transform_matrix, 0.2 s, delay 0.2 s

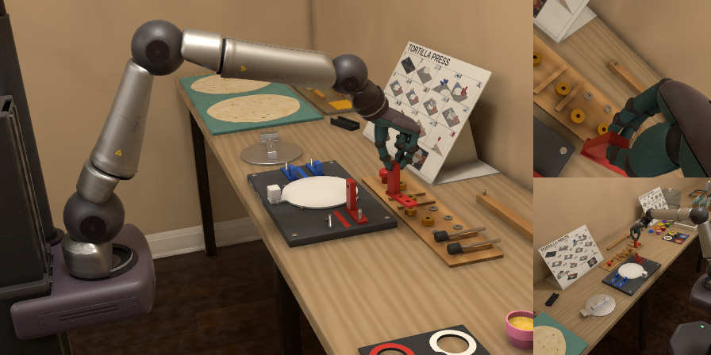R 673 -40 158, 0 0 -100, 99 12 0, 9, tips 15 33 124, 24 56 126, 6 57 125, -10 43 56, -22 41 51. Base. Camera 119 -1224 682, 21 90 -39, 96 -26 -7
matrix: -0.118 0.993 0.000 0.673 0.993 0.118 0.002 -0.040 0.002 0.000 -1.000 0.158; gripper: 0.009; thumb: 0.015 0.033 0.124; index: 0.024 0.056 0.126; middle: 0.006 0.057 0.125; ring: -0.010 0.043 0.056; little: -0.022 0.041 0.051
base: 0.000 0.000 0.000

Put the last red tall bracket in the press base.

matrix: -0.002 1.000 0.003 0.572 1.000 0.002 -0.002 0.006 -0.002 0.003 -1.000 0.152; gripper: 0.000; thumb: 0.018 0.051 0.118; index: 0.022 0.047 0.122; middle: 0.006 0.049 0.122; ring: -0.011 0.043 0.055; little: -0.021 0.041 0.051
